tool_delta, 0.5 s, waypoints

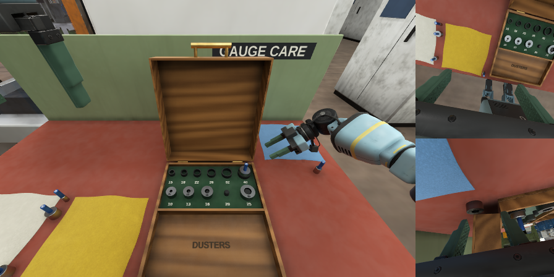R 255 446 437, -75 67 0, 0 0 -100, 55. L -231 93 190, 0 100 0, 100 0 0, 110. Base. Head 0 41. Camera 516, 0 66 75, 100 0 0

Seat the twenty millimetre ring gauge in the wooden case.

R511474553501498501500 L500500500500500500500 B500500500
